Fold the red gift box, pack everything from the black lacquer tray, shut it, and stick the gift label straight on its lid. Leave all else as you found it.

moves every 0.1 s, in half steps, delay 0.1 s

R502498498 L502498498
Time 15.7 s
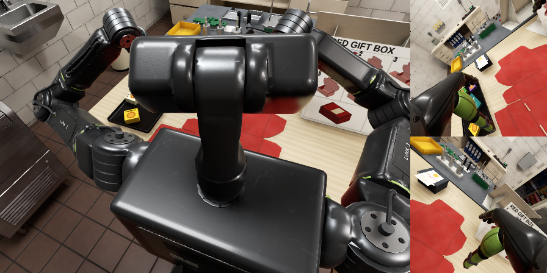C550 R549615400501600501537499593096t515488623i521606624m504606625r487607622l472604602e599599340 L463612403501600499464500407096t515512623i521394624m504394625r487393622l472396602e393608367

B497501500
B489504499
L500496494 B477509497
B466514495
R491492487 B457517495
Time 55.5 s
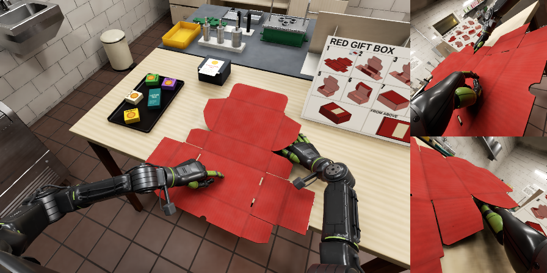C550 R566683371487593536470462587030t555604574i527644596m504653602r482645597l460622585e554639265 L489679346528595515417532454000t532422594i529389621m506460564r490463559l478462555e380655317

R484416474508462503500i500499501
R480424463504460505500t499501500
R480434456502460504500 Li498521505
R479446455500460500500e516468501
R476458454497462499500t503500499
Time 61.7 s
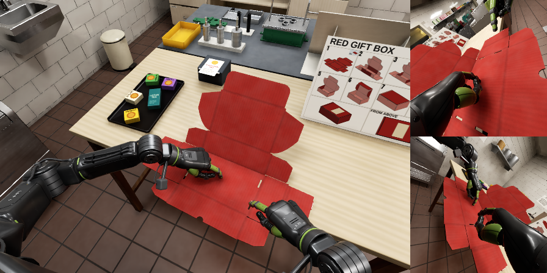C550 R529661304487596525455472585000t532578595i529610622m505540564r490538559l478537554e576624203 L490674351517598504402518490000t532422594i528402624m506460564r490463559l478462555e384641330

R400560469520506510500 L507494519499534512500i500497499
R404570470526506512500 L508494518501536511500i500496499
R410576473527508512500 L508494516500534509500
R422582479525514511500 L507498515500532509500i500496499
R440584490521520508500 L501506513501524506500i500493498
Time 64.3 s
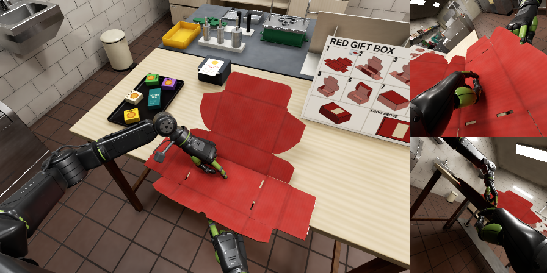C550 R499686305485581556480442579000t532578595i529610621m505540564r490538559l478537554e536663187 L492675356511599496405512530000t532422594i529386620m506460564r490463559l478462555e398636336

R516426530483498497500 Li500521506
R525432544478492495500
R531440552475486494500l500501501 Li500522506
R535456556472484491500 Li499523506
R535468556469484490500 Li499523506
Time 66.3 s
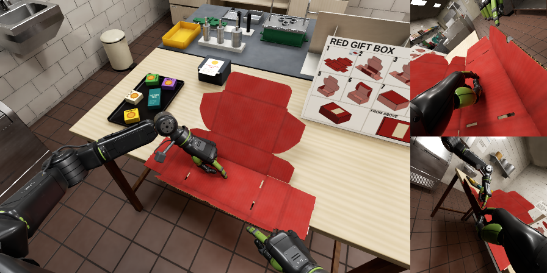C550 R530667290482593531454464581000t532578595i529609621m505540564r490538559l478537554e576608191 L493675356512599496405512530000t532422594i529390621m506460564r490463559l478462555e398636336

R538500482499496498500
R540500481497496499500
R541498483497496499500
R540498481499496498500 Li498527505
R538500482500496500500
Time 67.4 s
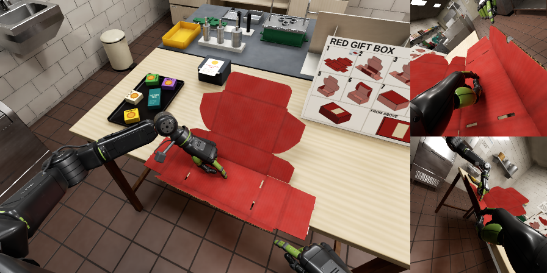C550 R546667283481594529450465579000t532578595i529609621m505540564r490538559l478537554e575591188 L493674356512599496405512530000t532422594i529390621m506460564r490463559l478462555e398636336

R496498502
R494498505
hold
hold
R498498501
hold
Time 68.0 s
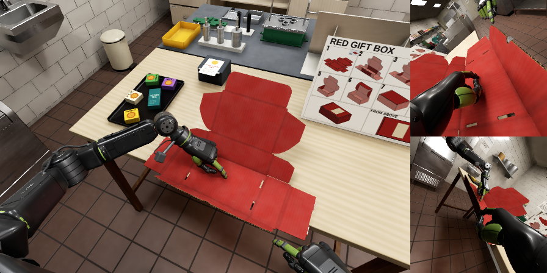C550 R546667283481594529450465579000t532578595i529609621m505540564r490538559l478537554e576592188 L493674356512599496405512530000t532422594i529390621m506460564r490463559l478462555e398636336

R501510502
R506540504
R498556510
R469538523
R449514537
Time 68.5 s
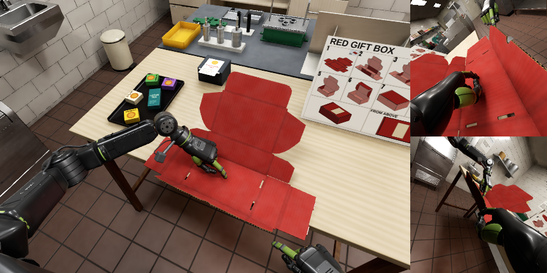C550 R546675284481594529450465579000t532578595i529609621m505540564r490538559l478537554e576599190 L493674356512599496405512530000t532422594i529390621m506460564r490463559l478462555e398636336

R476498557498496496500e505564529
R518492573496490495500e506568546
R532484582490484493500e506570565
R517480585488480492500e504568584
R495476584487476491500
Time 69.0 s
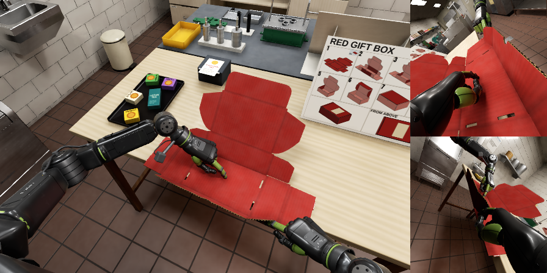C550 R545674301482596523441471576000t532578595i529609621m505540564r490538559l478537554e577617200 L493674356512599496405512530000t532422594i529390621m506460564r490463559l478462555e398636336

R472480577486470489500
R452482562486468484500i499501500 Li498527505
R440486548486468480500
R432490525485470478500i500502500
R430494506485474478500i500503499
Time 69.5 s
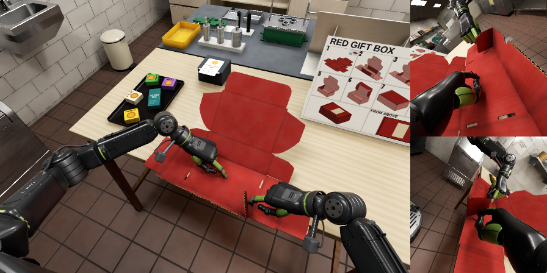C550 R536670318492599506419490558000t532578595i528607622m505540564r490538559l478537554e576628228 L493674356512599496405513530000t532422594i529390621m506460564r490463559l478462555e398636336

R453496498491484486500i501504499 Li498526506
R484492499
R518474505501502502500 Li497527506
R536456510503506505500i501502499 Li497526505
R527464510503506505500i501500500
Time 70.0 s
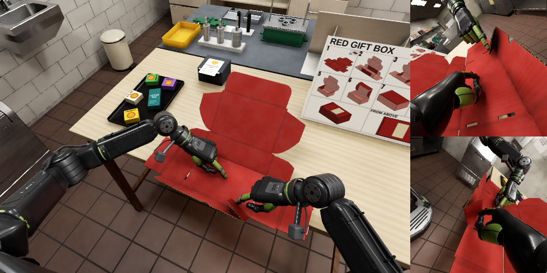C550 R531666318499600501414498551000t532578595i529612621m505540564r490538559l478537554e575628237 L493674356512599496405513530000t532422594i529390622m506460564r490463559l478462555e398636336

Ri500499500
hold
hold
Ri500499500
hold
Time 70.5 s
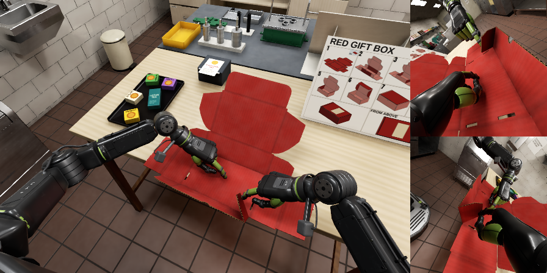C550 R534663319497600502415496553000t532578595i529610621m505540564r490538559l478537554e575626237 L493674356512599496405513530000t532422594i529390622m506460564r490463559l478462555e398636336

R497500499
hold
hold
hold
R519468513503508505500i501501500 Li498525504
R540442525507518510500
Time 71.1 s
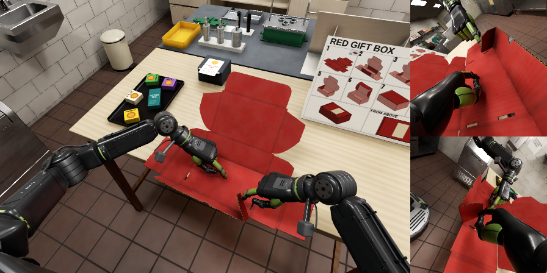C550 R534663319496600502416496553000t532578595i529609621m505540564r490538559l478537554e575626237 L493674356512599496405513530000t532422594i529391622m506460564r490463559l478462555e398636336

R552444513510526511500
R557462495511532510500e517478446
R562474487511534510500i499499500 Li497525505
R566482485511534510500
R575500496514532511500
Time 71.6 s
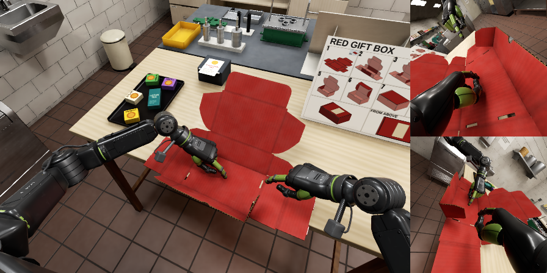C550 R549651321488598514434482573000t532578595i529610621m505540564r490538559l478537554e579621227 L493674356512599496405512530000t532422594i529391621m506460564r490463559l478462555e398636336

R587516506516530510500
R591530520516526510500
R586540533516522510500
R568550552515516508500
R547556568511508506500
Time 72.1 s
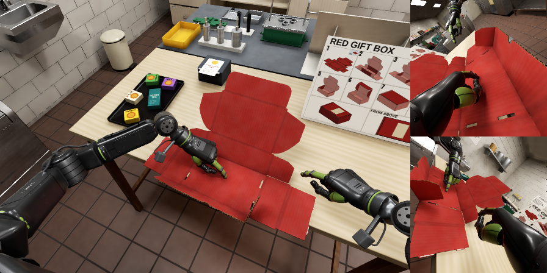C550 R572658326483593531456464583000t532578595i528609621m505540564r490538559l478537554e578624219 L493674356512599496405512530000t532422594i529390621m506460564r490463559l478462555e398636336

R530564570508504503500e475542575
R517568560507504501500e474536567
R495562546504502500500
R472552535502498499500
R452530525501494497500 Li497524505
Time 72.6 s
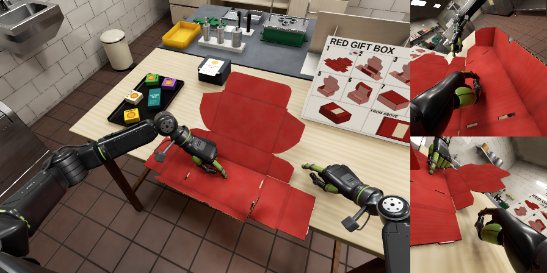C550 R578674342481590538460457581000t532578595i528609621m505540564r490538559l478537554e571635236 L493674356512599496405513530000t532422594i529390621m506460564r490463559l478462555e398636336

R440512513499492498500
R443498478500490500500
R454494444500490500500
R452488434499492498500e520488429 Li498525506
R442480447496496497500i501501500e520476440
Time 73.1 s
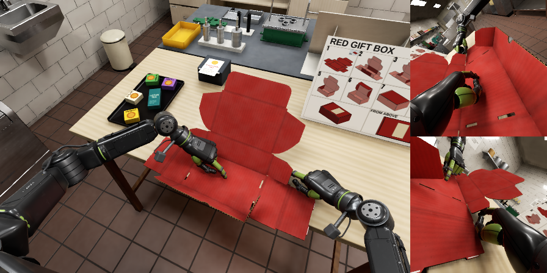C550 R565677337479591536454458578000t532578595i528609621m505540564r490538559l478537554e571638232 L493675356512599496405512530000t532422594i529390621m506460564r490463559l478462555e398636336

R428474469489506494500
R421474492482516491500
R426476506481522491500i501500500
R433480513481528493500 Li498524505
R440490523484532494500i502501499
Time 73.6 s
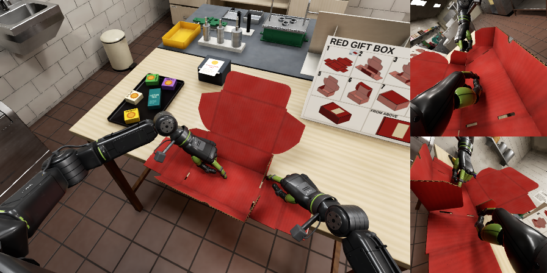C550 R547672331488596526462472588000t532578595i528609622m505540564r490538559l478537554e576629224 L493674356512599496405512530000t532422594i529390622m506460564r490463559l478462555e398636336

R444498531489536496500
R452504535495538498500
R463506535497538499500i501503499
R481504525500526500500
R494498507500510500500
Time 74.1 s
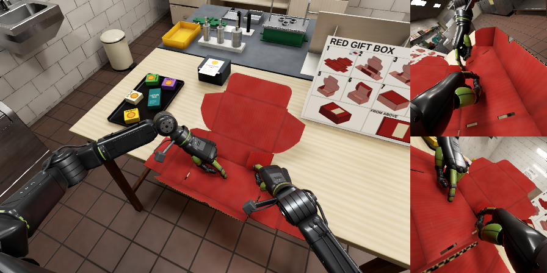C550 R535673339498598521491479597000t532578595i530610621m505540564r490538559l478537554e571635236 L493674356512599496405512530000t532422594i529390622m506460564r490463559l478462555e398636336

R509474481500492500500 Li497524505
R515452462500480500500
R512460468500482500500
R502484486i499500500 Li497524504
Ri499499500 Li498524504
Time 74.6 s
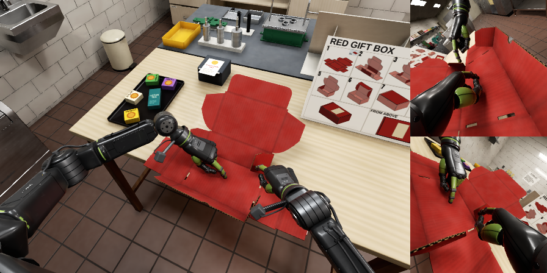C550 R537666333496598521483479596000t532578595i530611621m505540564r490538559l478537554e574631231 L493674356512599496405512530000t532422594i528390622m506460564r490463559l478462555e398636336

hold
R496498502 L487526500
R494490501497486499500i500499501 L492510493i498524505
R488482499495470498500i500500501 L500490485
R486476498494462496500 L499458487i499522504e502470514
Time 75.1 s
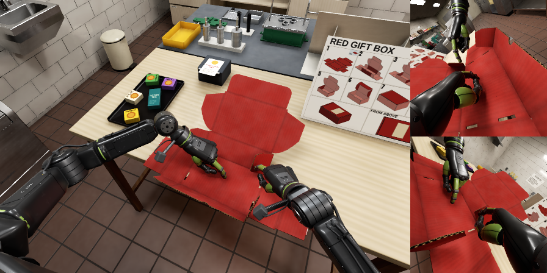C550 R537665334495598519476480595000t532578595i529609621m505540564r490538559l478537554e575630232 L493673355510599496405511530000t532422594i527396623m506460564r490463559l478462555e398635336

R483476497492460497500 L489426496503498507500i500512502e496458520
R476482500492460497500 L467408511502492499500i500495500e469460514
R468492508494462496500 L439418520499488494500i501485498e440472504
R459502517494462496500 L419436529498484490500i501485497e422480494
R454510524494462496500 L408450534497482488500i501488497
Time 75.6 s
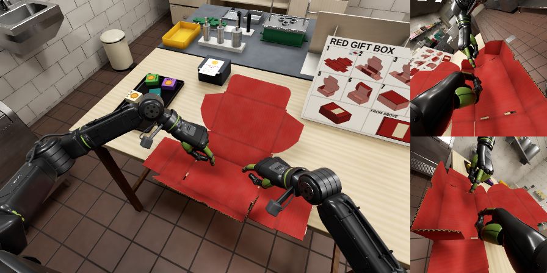C550 R531661334493599511443487581000t532578595i529610622m505540564r490538559l478537554e575626239 L484655357511599498404511524000t532422594i527403625m506460564r490463559l478462555e391627339

R454516528496462495500 L401468539498480490500i501490497
R455522526496462495500 L398486541498480490500
R468538517497474497500 L406500550499480487500
R485558505499488498500 L418510565500478485500
R499564494 L437520578501474482500
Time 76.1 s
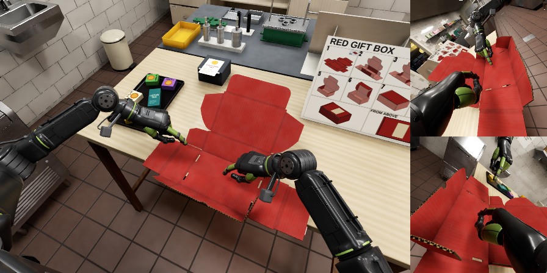C550 R520669341494600504421493561000t532578595i529610622m505540564r490538559l478537554e567629255 L459650370523597499403523505000t532422594i529390622m506460564r490463559l478462555e368625332

R505554491 L456530586501472482500
R505534491i500501499 L484540589501480484500
R503530492 L513550589502488486500
Ri500495502 L533556590503492488500e582526528
Ri500492503 L540556585504494489500e591518530
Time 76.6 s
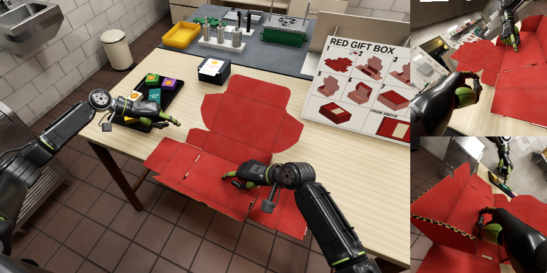C550 R521676340491599507421488560000t532578595i529616618m505540564r490538559l478537554e566634252 L455660394538592504408538488000t532422594i529390621m506460564r490463559l478462555e369631330

Ri499491504 L529536553
Ri498490504 L515514517501498497500
Ri497490504 L503498501
Ri497489505
Ri498489505 L500502500
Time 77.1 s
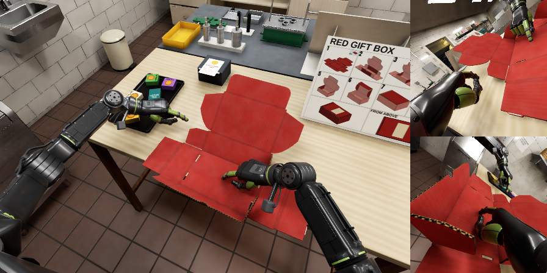C550 R521676340490599507421487560000t532578595i529615619m505540564r490538559l478537554e566634252 L459667403542591506411542486000t532422594i529390621m506460564r490463559l478462555e382633334

Ri498488505 L507530501501492502500
L519560502500484500500
Ri498487505 L543554489500492500500
L563526473502508499500
Ri498486505 L535504451502518499500
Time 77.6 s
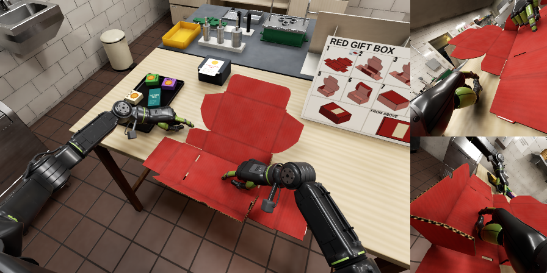C550 R521676340490599508421487560000t532578595i529614620m505540564r490538559l478537554e566634252 L466676402541591508411542481000t532422594i529390621m506460564r490463559l478462555e385638332

Ri498486505 L487498433500522500500
Ri497485505 L465492424498520501500e432502477
Ri497485505 L471494414498518505500e431496475
Ri497484505 L499484417501504511500i502503501e441488481
Ri498484505 L526472422499490516500e453474493
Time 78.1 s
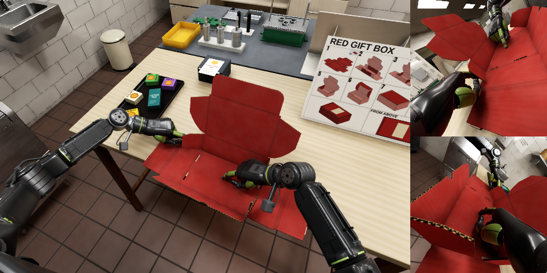C550 R520676340489599508421487560000t532578595i529612620m505540564r490538559l478537554e566634252 L464675384540592502409540495000t532422594i528390621m506460564r490463559l478462555e376640328

Ri498484505 L541474432496478520500i502501500
Ri498483505 L548480447497472521500i502500500
L553490458495468518500
Ri498482505 L561498465494466511500i502498499
L557504476498462505500
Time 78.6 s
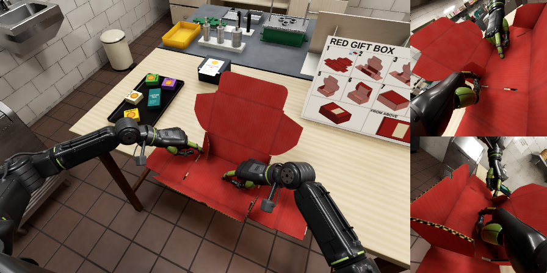C550 R520675340489599508421487560000t532578595i529612620m505540564r490538559l478537554e566634252 L475671369522597507407523471000t532422594i529393622m506460564r490463559l478462555e371634329

L551506485499462503500i501497499
Ri497481505 L531504495500474500500
L509498500i500497499
L478476495500508500500i499498499
Ri497480505 L456454490500520500500
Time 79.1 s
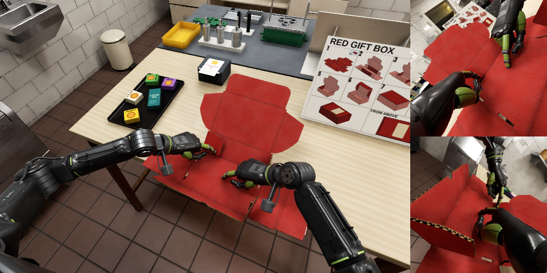C550 R520675340489599508421487560000t532578595i529612621m505540564r490538559l478537554e566634253 L483671366518598510415521452000t532422594i530389621m506460564r490463559l478462555e380639330

L463460491500516500500i499500500
L485482496500508500500
Ri498480505 Li499501501
hold
hold
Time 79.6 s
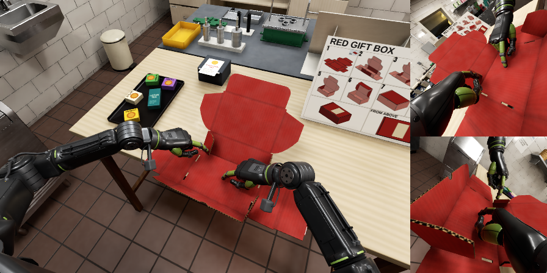C550 R520675340489599508421487560000t532578595i529611621m505540564r490538559l478537554e566634253 L477665365519598509411521461000t532422594i529390621m506460564r490463559l478462555e373634330

hold
Ri497480506
L503500501
Ri497479506
hold
Ri498480505 Li501500499
hold
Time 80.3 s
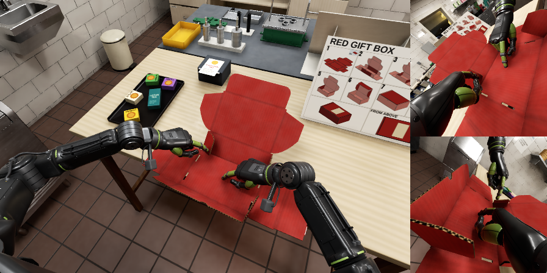C550 R520675340489599508421487560000t532578595i529611621m505540564r490538559l478537554e566634253 L477665365519598509411521461000t532422594i528390622m506460564r490463559l478462555e373634330

L489484496499506503500
L469454486498518505500
L444436484498526505500
L419440491498528501500i500500501
L404458498498526496500
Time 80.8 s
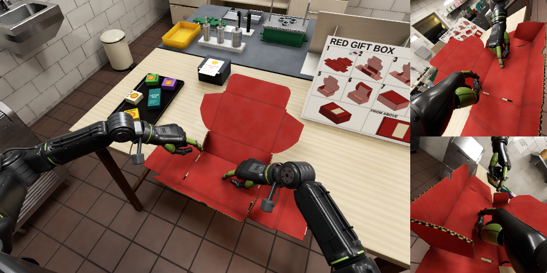C550 R520675340489599508421487560000t532578595i529610621m505540564r490538559l478537554e566634253 L470657363517598506406518471000t532422594i529390621m506460564r490463559l478462555e368628331

R505526491 L395478498500524496500
Ri497481504 L395500492500520496500
L395516483500514496500
Ri497481504 L402530470500510496500
L419544454499508494500
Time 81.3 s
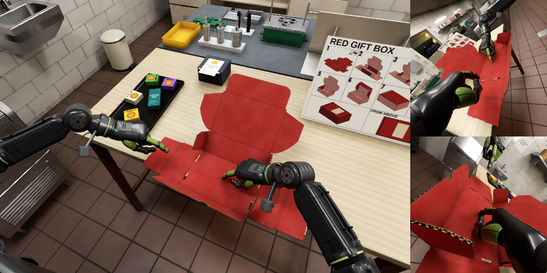C550 R520675340489599508421487560000t532578595i529610621m505540564r490538559l478537554e566634253 L443653360523597503403523490000t532422594i529390622m506460564r490463559l478462555e346617318

L439556445500508491500
L455568441499508489500
L478570448499504489500
Ri499480505 L507564464501502493500
L536546477500502496500
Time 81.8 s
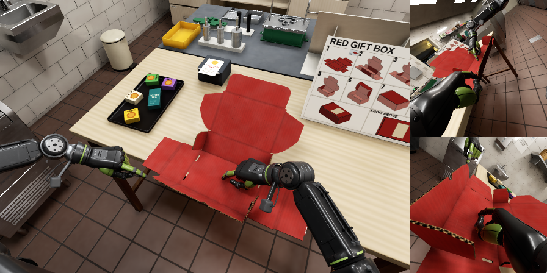C550 R520675340489599508421487560000t532578595i528610621m505540564r490538559l478537554e566634253 L428669347532595501405532496000t532422594i529390622m506460564r490463559l478462555e335606305

L557524485499502498500
L562506504501506502500
L553496542500510504500e544552542
L548490566500514509500
L556482564501518513500i499499499
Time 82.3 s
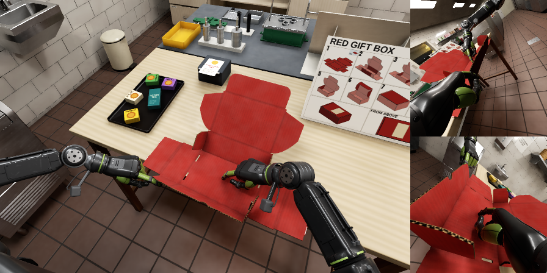C550 R520675340489599508421487560000t532578595i529610621m505540564r490538559l478537554e566634253 L441675347533595500405533501000t532422594i529390622m506460564r490463559l478462555e341619311

L566478547500522515500
L574476527501528517500i499499499
L578480506505530520500i499498499
L573486486507530521500
L563490469508530523500
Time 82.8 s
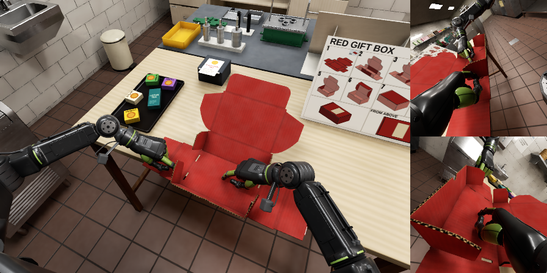C550 R520675340489599508421487560000t532578595i529610621m505540564r490538559l478537554e566634253 L457670357518598495405519523000t532422594i528392622m506460564r490463559l478462555e363628327

L552494451509528524500
R507526490492500488500 L536496455507522521500
L516496473i501498500e522488514
R505526491 L501486502500502500500e501486506
Ri497479506 L491464528497494495500i502499500e493486503
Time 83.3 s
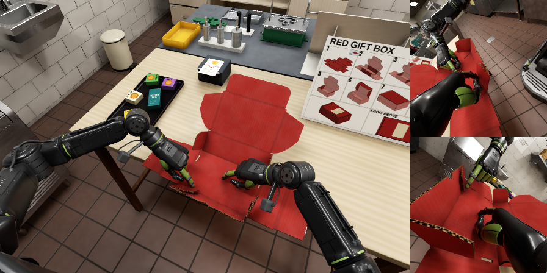C550 R520675340489599508421487560000t532578595i529611621m505540564r490538559l478537554e566634253 L468669348500600500410500544000t532422594i528390621m506460564r490463559l478462555e378627335

L490458536497494495500
L494474520498496496500
L500492504i500501500
Ri497480505
hold
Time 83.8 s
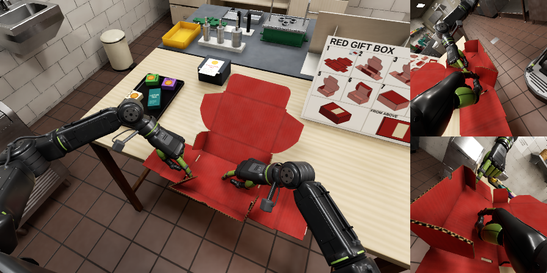C550 R520675340489599508421487560000t532578595i529610622m505540564r490538559l478537554e566634253 L467663354503600498409503541000t532422594i529390621m506460564r490463559l478462555e377625336

hold
L499470522497492495500
Ri497481505 L493442541498482490500
L472442524498470490500
Ri497481504 L449462495499464494500
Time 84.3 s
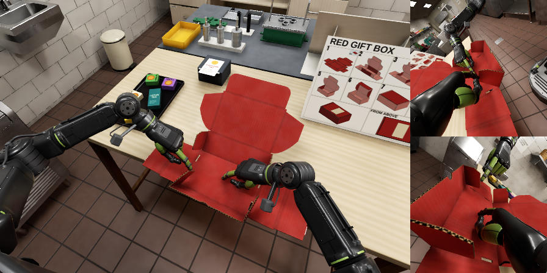C550 R520675340489599508421487560000t532578595i529610622m505540564r490538559l478537554e566634253 L466656358507600498407507535000t532422594i529391621m506460564r490463559l478462555e376623336

L428482483499462494500
L414500481498462492500
Ri497480504 L406518482499464487500
L401532482500464485500
Ri498480505 L418552474501468482500
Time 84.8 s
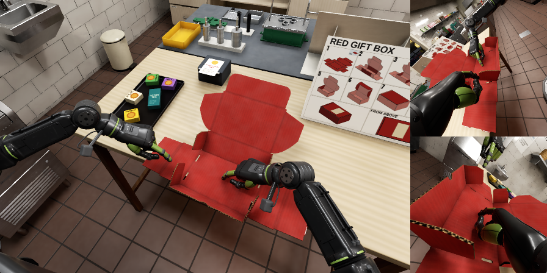C550 R520675340489599508421487560000t532578595i528610621m505540564r490538559l478537554e566634253 L447654355515599500401515501000t532422594i529390621m506460564r490463559l478462555e350617322

Ri498480505 L441568468502472481500
Ri498479505 L465574468504476480500
Ri498480505 L481574469506480480500
L493570475504482480500
L499556487504486485500
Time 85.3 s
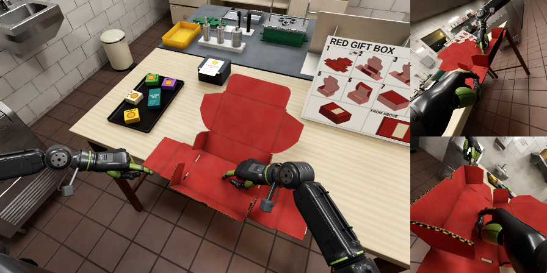C550 R520675340490599508421487560000t532578595i528610621m505540564r490538559l478537554e566634253 L433671348533594508409534477000t532422594i529390621m506460564r490463559l478462555e335606305

L504546498506490489500
L506540499507494490500
Ri498479505 L507540497504494489500
L511536508505494487500
L522528527505494487500
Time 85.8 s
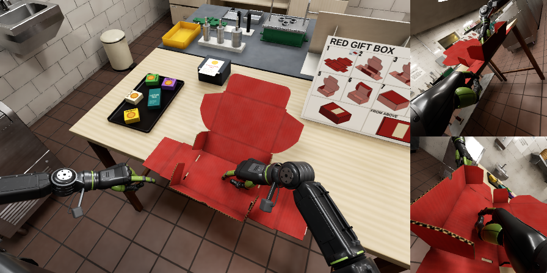C550 R520675340490599508421487560000t532578595i528610621m505540564r490538559l478537554e566634253 L434684347544589516417547470000t532422594i529390621m506460564r490463559l478462555e334618300

Ri498479506 L526508537504494494500
Ri499479506 L522476534499498503500
L515458524497500508500
L510460513497500508500e502444539
Ri499481505 L505468506497500508500i499496499e501452526
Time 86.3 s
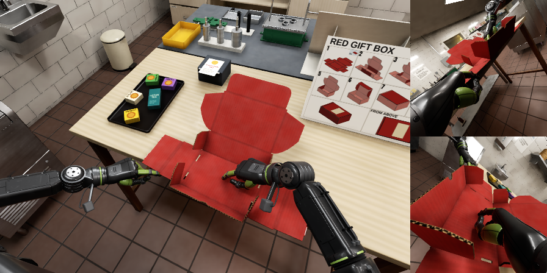C550 R520675340490599508421487561000t532578595i528610622m505540564r490538559l478537554e566634253 L438683354546587518419549468000t532422594i530393622m506460564r490463559l478462555e338622304

L505472502497502508500
L505474502496502506500i498494498
Ri500482504 L505474502496502506500
L505472502496502506500
L507468501495504509500i498494497
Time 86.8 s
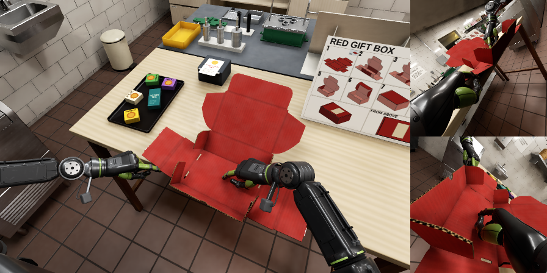C550 R520675341490599508422487561000t532578595i528610622m505540564r490538559l478537554e566634253 L439676354540591515415543470000t532422594i530393623m506460564r490463559l478462555e338611310

Ri501481504 L518454501494512516500i497493497
L526438503492520521500e516484526
L534434506492524526500
L538438506494528525500i498493497
L547442500497532521500
